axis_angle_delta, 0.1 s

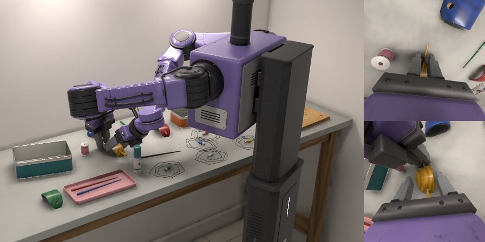R 426 144 34, 72 0 -69, -18 -96 -19, 61. L 492 135 20, 3 -20 -98, -18 -97 19, 20. Base. Camera -653 1452 896, 48 -77 -41, -84 -54 3

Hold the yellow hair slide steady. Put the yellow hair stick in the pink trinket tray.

right position: 0.0 0.0 0.0; gripper: 3.7
left position: 0.0 0.0 0.0
base: 0.0 0.0 0.0
